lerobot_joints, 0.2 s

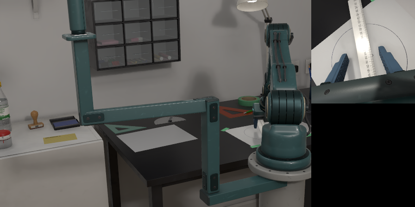R joints 33 63 80 -3 2 -5, 571 -356 33, 50 -26 -83, -45 -89 0, 64. Camera -842 674 630, 90 -35 -27, -37 -93 -5
{"j1.pos": 33.4, "j2.pos": 63.4, "j3.pos": 80.3, "j4.pos": -3.5, "j5.pos": 2.0, "j6.pos": -5.5, "grip.pos": 58}

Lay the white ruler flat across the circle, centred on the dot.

{"j1.pos": 33.6, "j2.pos": 57.6, "j3.pos": 85.8, "j4.pos": -3.6, "j5.pos": 2.4, "j6.pos": -5.6, "grip.pos": 58}
